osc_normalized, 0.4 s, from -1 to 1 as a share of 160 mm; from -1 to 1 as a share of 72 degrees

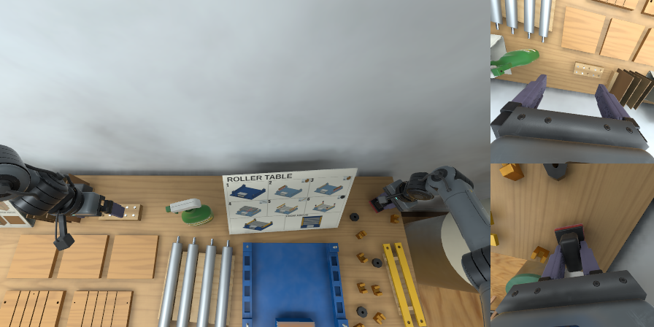R 417 -538 49, 0 0 -100, 90 44 0, 32. L 329 390 312, 0 0 -100, 0 100 0, 94. Base. Head 0 69. Camera 216 0 964, 36 0 -93, 0 -100 0

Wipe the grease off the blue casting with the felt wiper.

[-0.299, 0.231, 0.187, 0.001, -0.001, 0.094, 0.69, 0.000, 0.000, 0.000, 0.000, 0.000, 0.000, -1.00, 0.000, 0.000, 0.000, 0.000, 0.000]
